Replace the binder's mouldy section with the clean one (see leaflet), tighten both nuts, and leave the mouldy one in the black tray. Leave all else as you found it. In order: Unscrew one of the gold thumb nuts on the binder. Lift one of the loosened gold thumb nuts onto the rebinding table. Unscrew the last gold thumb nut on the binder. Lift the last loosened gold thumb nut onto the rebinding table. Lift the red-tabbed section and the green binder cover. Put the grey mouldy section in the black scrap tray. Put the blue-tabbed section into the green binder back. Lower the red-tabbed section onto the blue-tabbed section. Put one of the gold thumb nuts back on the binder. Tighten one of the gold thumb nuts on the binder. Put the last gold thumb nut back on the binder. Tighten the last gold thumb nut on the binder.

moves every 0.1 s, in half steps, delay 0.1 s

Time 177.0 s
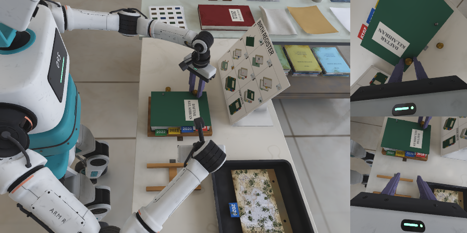C555 R526686346497587550600500505060e473647265 L532700423501600499415501552033e463637454

L500500500500392500500
L500500500500392500500e497516492
L500500500499392498500
L500500500499392498500
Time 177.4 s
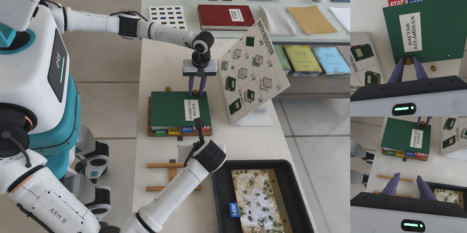C555 R526686346497587550600500505060e473647265 L532700423501600499404501473033e463640453

L500500500500392500500
L502500499498392501500
L500500500497392500500
L500500500499392498500e495518491
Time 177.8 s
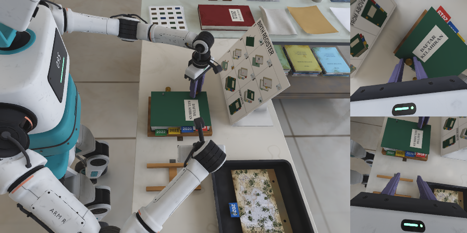C555 R526686346497587550600500505060e473647265 L532700423501600499453499412033e462642451

L500500500500392500500
L500500500500392500500
L500502500500392500500
L500500500500392500500
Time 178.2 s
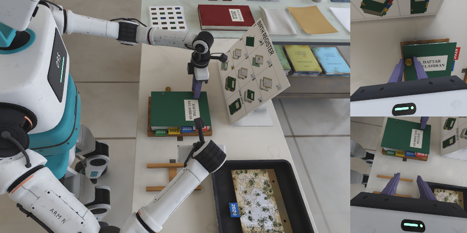C555 R526686346497587550600500505060e473646265 L532700423501600500523499403033e462644449

L500500500497392500500
L500500500497392500500
L500500500500392500500e500498500
L500500500500392500500
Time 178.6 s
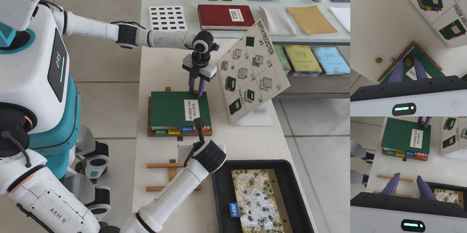C555 R526686346497587550600500505060e473646265 L532700423501600499587499450033e462647448

L500500500500392500500e500500500
L499500498498392501500e501498502
L501500502498392501500
L501500502497392500500
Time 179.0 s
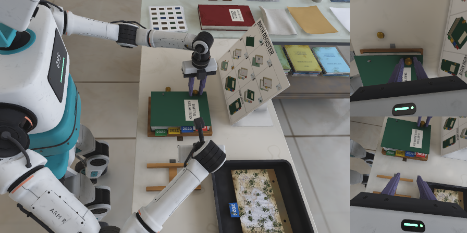C555 R526686346497587550600500505060e473647265 L532700423501600500596499529033e462646448

L499500498497400500500
L499500498500436500500
hold
L500500500
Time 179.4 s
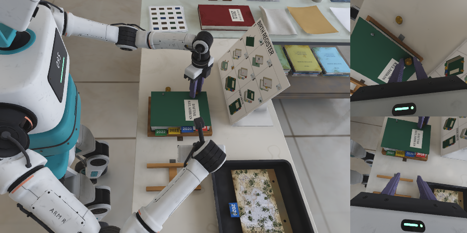C555 R526686346497587550600500505060e473647265 L532700423501600499563500577033e461648446

L500500500500500500487
L500500500
hold
hold
hold
